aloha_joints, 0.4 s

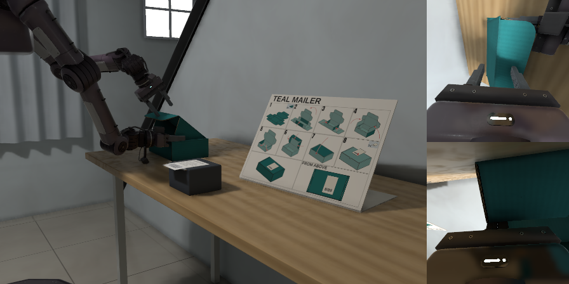R joints 36 7 -109 34 61 -30 -101, 630 -103 86, 100 -1 -6, 1 100 2, 2. L joints 41 12 -55 81 -39 -72 4, 597 -7 197, 57 1 -82, -82 -2 -57, 60. Torso joints 861. Base. Camera 8 -1479 329, 48 86 -17, 87 -49 0
[0.718, 0.210, -0.958, 1.422, -0.688, -1.249, 0.064, 0.54, 0.628, 0.124, -1.900, 0.598, 1.063, -0.532, -1.771, 0.02, 0.861, 0.000, 0.000, 0.000]

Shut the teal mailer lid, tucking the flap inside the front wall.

[0.771, 0.207, -1.073, 1.290, -0.572, -1.128, 0.039, 0.47, 0.640, 0.156, -1.897, 0.668, 1.073, -0.559, -1.810, 0.00, 0.860, 0.000, 0.000, 0.000]
